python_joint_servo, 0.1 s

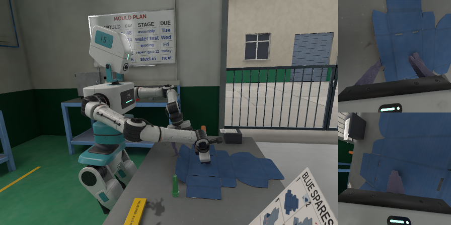R joints 75 29 -91 57 -61 54 -171, 619 -92 17, 13 61 -78, 12 -79 -60, 0. L joints 93 -3 -101 77 -100 78 -7, 499 -80 72, 26 1 -96, 96 2 27, 102. Torso joints 315. Base. Camera 610 -1092 544, -19 95 -23, 98 19 -4
right.servo_j([1.316, 0.507, -1.581, 0.995, -1.064, 0.951, -2.977])
right.gripper.move(0.000)
left.servo_j([1.618, -0.055, -1.758, 1.338, -1.747, 1.363, -0.122])
left.gripper.move(0.102)
torso.move(0.315)
base.move(0.000, 0.000, 0.000)

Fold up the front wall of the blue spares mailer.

right.servo_j([1.300, 0.471, -1.591, 0.928, -1.066, 0.978, -3.003])
left.servo_j([1.662, -0.032, -1.806, 1.404, -1.862, 1.300, -0.036])
left.gripper.move(0.100)
